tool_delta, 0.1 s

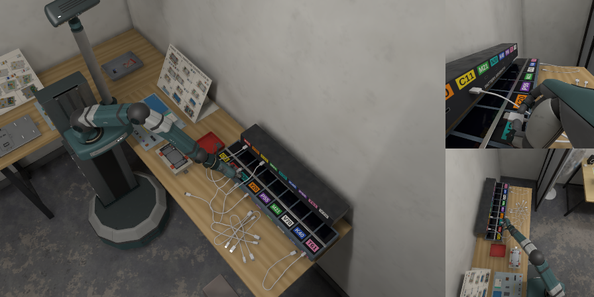R 35 1592 965, 57 72 39, 56 1 -83, 5, tips 18 33 107, 19 59 108, 6 45 63. Base. Camera 1703, -2 82 57, 100 3 0

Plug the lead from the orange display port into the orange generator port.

R545485531504502495495t501515492i502485491m500500500 B500500500
